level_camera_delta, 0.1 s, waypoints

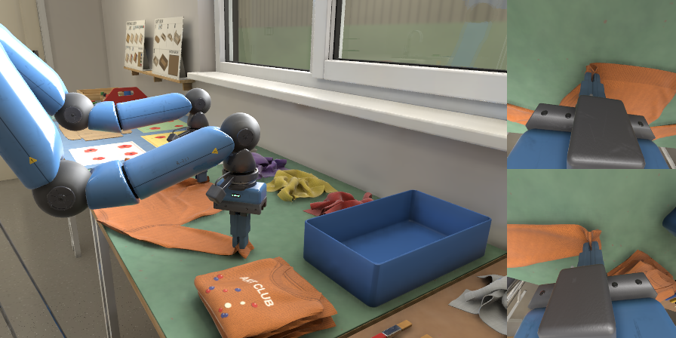R -26 397 732, -1 100 -1, 95 0 -30, 4. L -155 402 1129, 0 100 0, 54 0 -84, 4. Base. Camera 1209, 0 32 95, 100 0 0

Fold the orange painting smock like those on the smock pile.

R500500500500499500498 L502502498499500500496 B500500500
